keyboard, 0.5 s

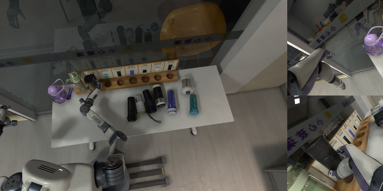R -390 1284 598, -37 12 92, 93 -5 38, 55, tips 14 12 125, 21 81 125, 4 83 125, -12 83 122, -27 78 110. L -824 1127 297, -13 97 18, 37 22 -90, 96, tips 15 12 123, 21 -106 124, 4 -106 125, -13 -107 122, -28 -104 102. Base. Camera 2177, 0 93 36, 100 0 0

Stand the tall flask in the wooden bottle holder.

R> a4 f16 w19 k8 l1 x14 thumb 1 0 0
